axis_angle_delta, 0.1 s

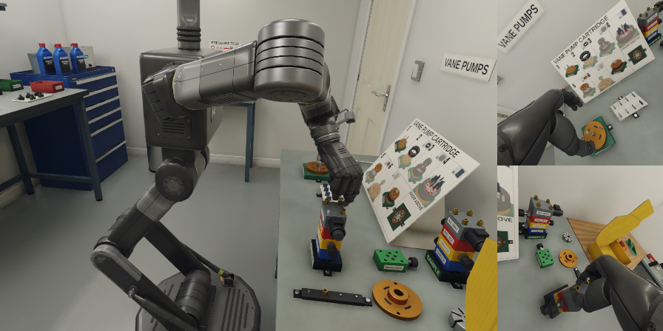R 423 -232 172, 0 -1 -100, 60 -80 0, 6, tips 14 32 124, 16 61 126, 7 45 63, -10 42 56, -22 41 51. L 413 191 246, 0 0 -100, -100 2 0, 72, tips 15 -3 125, 23 -90 126, 6 -91 126, -10 -40 66, -22 -39 59. Base. Camera 245 -865 530, -7 91 -41, 99 9 4

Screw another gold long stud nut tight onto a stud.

right position: -0.1 0.0 0.0; rotation: 0.00 0.00 1.00 32.6; gripper: 0.7; thumb: 0.1 -0.1 0.0; index: 0.0 0.1 0.0; middle: 0.0 -0.1 0.6; ring: 0.0 -0.1 0.6; little: 0.1 -0.2 0.4
left position: 0.0 0.0 0.0; rotation: 0.83 -0.55 0.05 0.1; gripper: 7.3; thumb: 0.0 0.1 0.0; index: 0.0 0.0 0.0; middle: 0.0 0.0 0.0; ring: 0.0 0.0 0.0; little: 0.0 0.0 0.0
base: 0.0 0.0 0.0
